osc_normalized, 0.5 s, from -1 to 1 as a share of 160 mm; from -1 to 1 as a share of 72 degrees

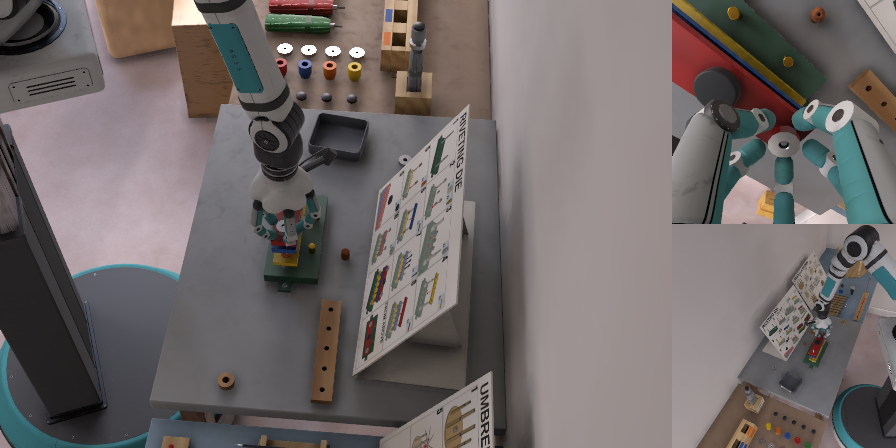R 400 -282 133, 0 0 -100, -61 -80 0, 36, tips 0 -26 147, 24 -8 146, 15 21 146, -15 21 147, -24 -8 146. Base. Camera 191 -1216 1346, 19 59 -79, 95 -31 0

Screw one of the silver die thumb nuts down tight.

[-0.001, 0.000, 0.001, 0.004, -0.002, 0.771, 0.55, 0.000, 0.000, 0.000, 0.000, 0.000, 0.000, 0.000, 0.000, 0.000, 0.000, 0.000, 0.000, 0.000, 0.000, 0.000, 0.000, 0.000, 0.000]
